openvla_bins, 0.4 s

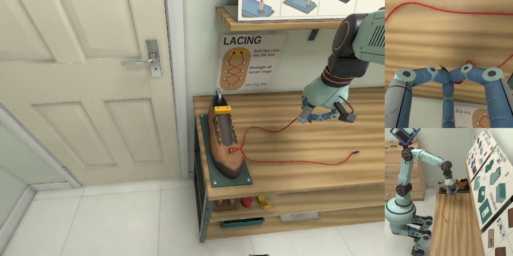R 354 -31 524, 13 56 82, -89 -30 35, 2, tips 0 -7 131, 8 4 133, -9 4 133. Base. Head -5 46. Camera 1305, 0 -70 -72

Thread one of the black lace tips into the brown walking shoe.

76 91 59 132 111 113 0 128 128 128 128 128 128 128 128 128 128 128 128 128 128
